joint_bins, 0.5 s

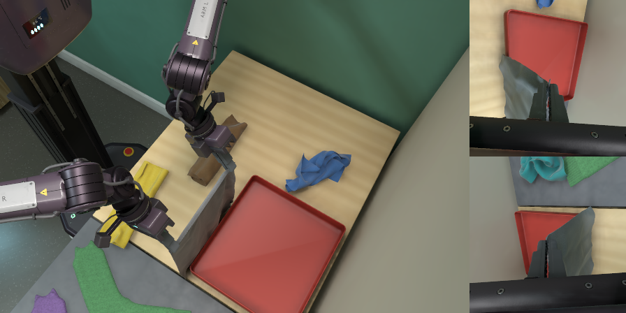R joints 57 54 -70 105 -58 -43 32, 571 -214 1058, 56 0 -83, -83 0 -56, 2. L joints 82 19 -99 91 -65 -40 67, 572 21 1058, 56 0 -83, 83 0 56, 3. Torso joints 907. Base. Camera 817 -381 1957, -24 42 -88, 85 53 2

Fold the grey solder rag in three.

125 126 125 122 138 128 120 0 125 127 125 122 136 127 121 14 128 128 128 128
